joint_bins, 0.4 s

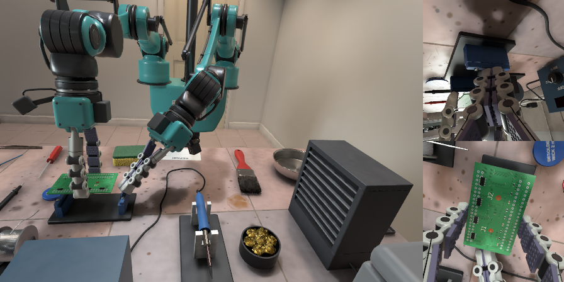R joints 5 76 96 1 83 -95, 831 -246 836, 12 0 -99, -99 1 -12, 63. L joints -16 70 119 33 56 -50, 827 -173 820, 41 -59 -69, 82 57 0, 0. Torso joints 92. Camera 1224 -88 1109, -89 17 -42, 15 98 9

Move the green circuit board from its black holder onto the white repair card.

128 127 127 128 128 128 116 128 127 128 128 128 128 0 128
